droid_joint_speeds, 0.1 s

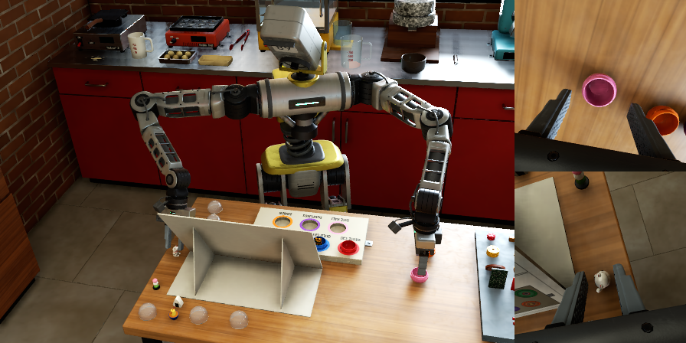R joints 67 97 -97 120 -131 48 65, 357 -462 880, 42 -17 -89, -39 -92 -1, 32. L joints 90 28 -108 56 -80 75 -78, 579 238 908, 0 0 -100, -97 26 0, 68. Torso joints 442. Base. Camera 1750 -257 2034, -83 4 -55, 9 99 -7

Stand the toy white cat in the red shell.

[0.00, 0.00, -0.01, 0.01, -0.05, 0.01, 0.04, 0.90, 0.00, 0.00, 0.00, 0.00, 0.00, 0.00, 0.00, 0.38, 0.000, 0.000, 0.000, 0.00]
